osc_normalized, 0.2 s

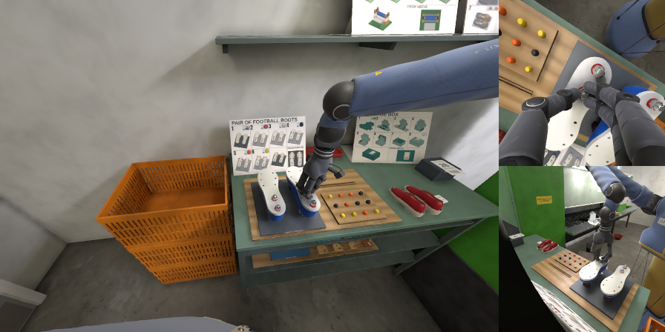R 631 -30 147, 0 0 -100, -82 57 0, 4, tips 0 -14 177, 15 11 178, -15 14 177. Base. Camera 137 27 638, 72 29 -64, 37 -93 0

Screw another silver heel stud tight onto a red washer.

[-0.004, -0.002, 0.001, 0.000, 0.001, -0.590, 1.00, 0.000, 0.000, 0.000, 0.000, 0.000, 0.000, 0.000, 0.000, 0.000, 0.000, 0.000, 0.000]
